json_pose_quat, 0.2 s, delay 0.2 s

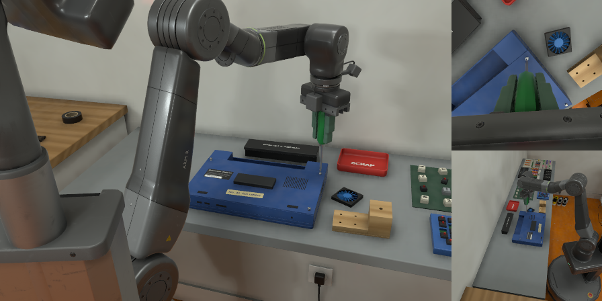R 436 -396 973, 0 0 -100, -81 -59 0, 24. Base. Camera -486 -192 1438, 88 3 -47, 0 -100 -5
{"arm": {"position": [0.436, -0.396, 0.973], "rotation": [0.000, -0.892, 0.453, 0.001], "gripper": 0.024}, "base": [0.000, 0.000, 0.000]}

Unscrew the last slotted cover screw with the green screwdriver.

{"arm": {"position": [0.434, -0.396, 0.970], "rotation": [0.000, -0.599, 0.801, 0.002], "gripper": 0.000}}
